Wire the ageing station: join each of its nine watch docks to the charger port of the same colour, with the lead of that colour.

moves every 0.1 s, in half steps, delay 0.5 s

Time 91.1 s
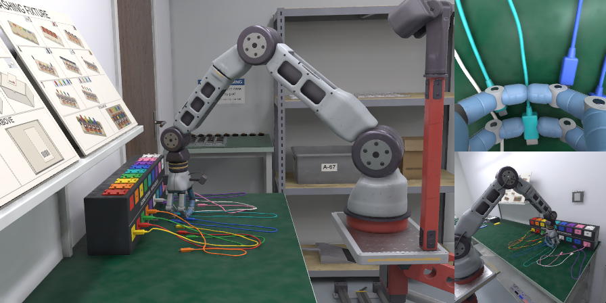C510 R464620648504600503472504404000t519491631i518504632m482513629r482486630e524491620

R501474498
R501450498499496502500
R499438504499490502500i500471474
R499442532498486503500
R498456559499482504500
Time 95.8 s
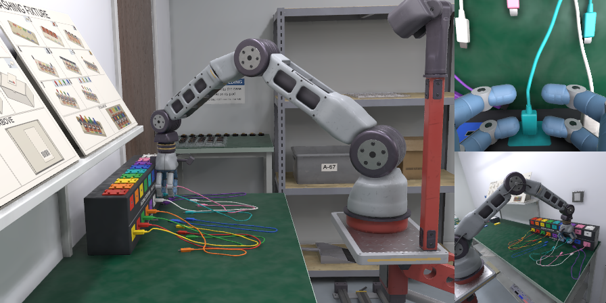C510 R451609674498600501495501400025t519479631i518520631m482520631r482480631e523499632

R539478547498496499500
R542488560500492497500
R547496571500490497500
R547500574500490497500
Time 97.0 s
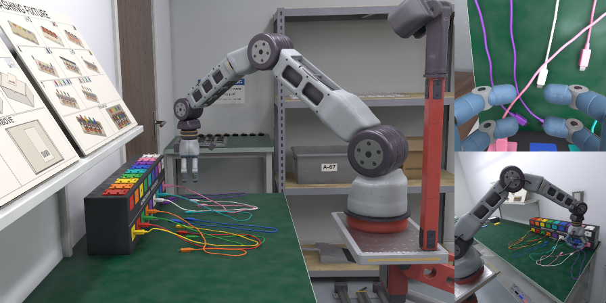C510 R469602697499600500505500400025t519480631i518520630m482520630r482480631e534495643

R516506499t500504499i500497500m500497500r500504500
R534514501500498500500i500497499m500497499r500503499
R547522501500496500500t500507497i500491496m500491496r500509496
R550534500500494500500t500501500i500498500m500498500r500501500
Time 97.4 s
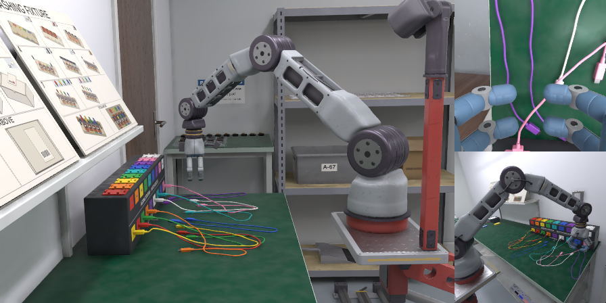C510 R473602702500600500507500400025t519480631i518520630m482520630r482480631e535496646

R540546500500494500500t500501499i500497499m500496499r500504499
R523552500t500498501i500502502m500502502r500498502
R510550500t500498501
R503540502
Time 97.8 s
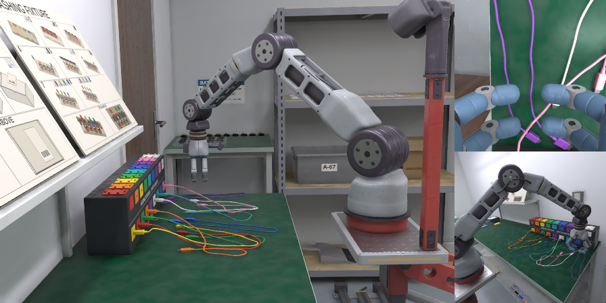C510 R477604702500600500508500400018t519484630i518518630m482518630r482483630e537495646

R500530500
R500518500t500502500i500499500m500499500r500502500
R500512500t500506500i500496500m500495500r500505500
R500508500
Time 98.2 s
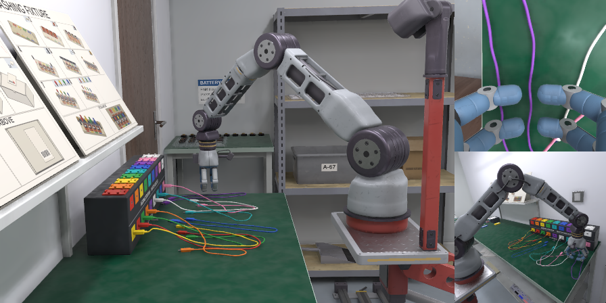C510 R485614702500600500511500401015t519485630i518515629m482515630r482485630e538494648

Ri500496500m500495500r500505500
Rt500503500i500496500m500495500r500505500
Ri500496500r500505500
Rt500503500i500496500m500496500r500505500
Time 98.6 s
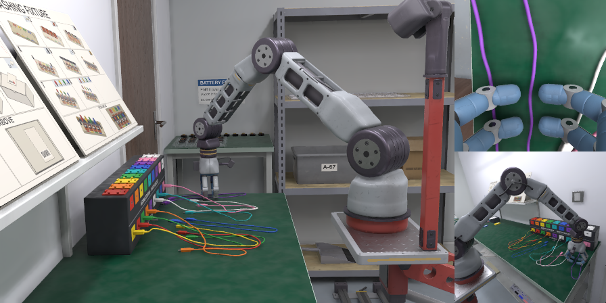C510 R485620702500600500511500401015t519485630i518516630m482515630r482485630e537498650

Rt500503501i500496501m500496501r500505501
Rt500503501i500496501m500496501
Rt500504500i500496500m500495500r500505500
R503506500t500505500i500495500m500494499r500506499
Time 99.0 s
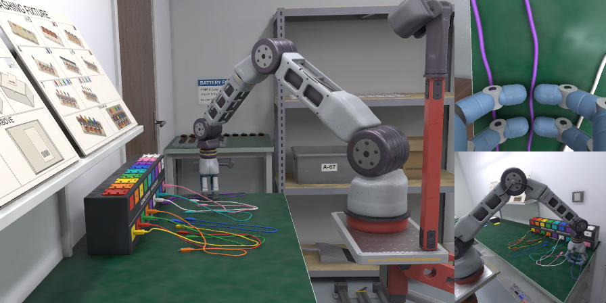C510 R485620702500600500511500401005t519490630i518511630m482509630r482491630e537498650

R513502502i500494500m500493499
R530498507t500501499i500498499m500497498r500503498
R548496514t500509493i500487491m500486490r500514490
R561496519500502500500t500516487i500477482m500476481r500524481
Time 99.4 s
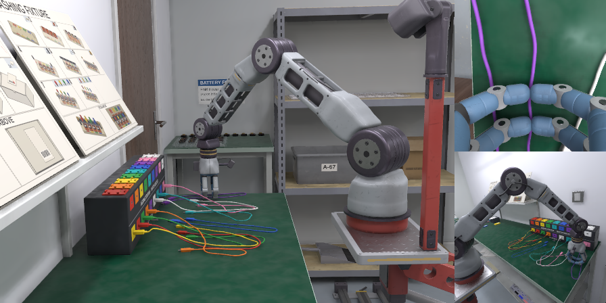C510 R485620702500600500511500401000t519493631i518507631m482507632r482494632e537498650

R577496521500504500500t500521482i500471474m500470473r500530473
R589498515500506500500t500520483m500470474
R595500497500506500500i500471475
R596500480
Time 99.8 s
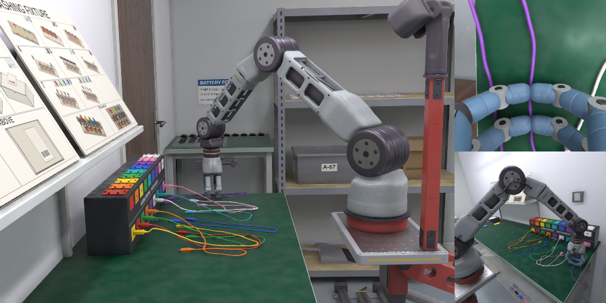C510 R489619703500600500511500401000t519494632i518507632m482507633r482494633e538497650

R585500474501504498500
R569502475
R554502478498502499500
R541500483i500472476m500471475r500529475
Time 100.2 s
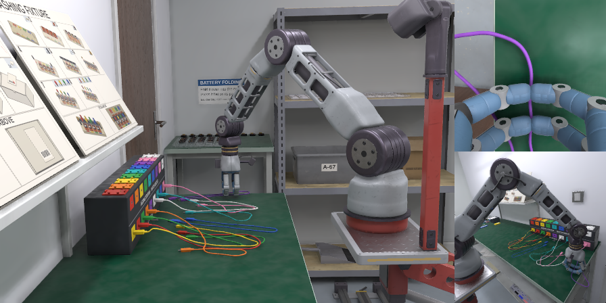C510 R506619706499600500508500400000t519495632i518507632m482507632r482494632e547492653

R522498491t500511489i500481484m500480483r500520483
R507498498t500495496i500500494m500500494r500500494
Rt500484499i500515499m500515498r500484498
Rt499482501i500519501m500518500r500481500
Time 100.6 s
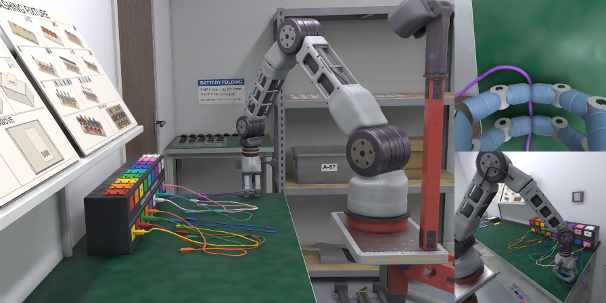C510 R523619701500600500506500400000t519495632i518506632m482507632r482494632e556484651

Ri500516502
Rt500495501i500507501m500507501r500493501
Rm500501500
Rt500501500
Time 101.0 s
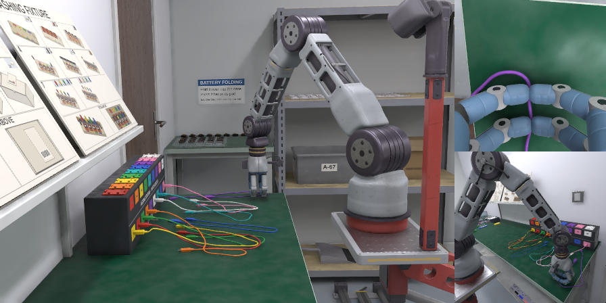C510 R527619699500600500505500400000t519491629i518506629m482508629r482493629e559482650

R500496500t500501499
R500480500
R496462499
R483446499500498500500
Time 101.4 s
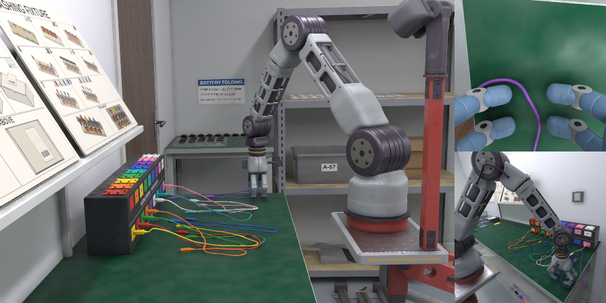C510 R527619699500600500505500400032t518475631i518524631m482524631r482476631e559482650

R468442499500496500500
R441454498500492500500
R416472499500488500500
R401488498500484500500
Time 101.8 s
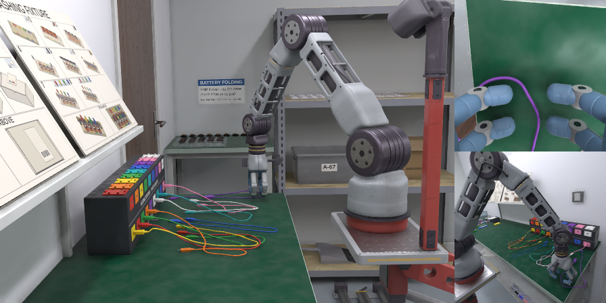C510 R527616699500600500505500400031t518476630i518524631m482523631r482476631e559481649

R403496499500486500500
R411500498500488500500
R421500498500488500500
R436500499
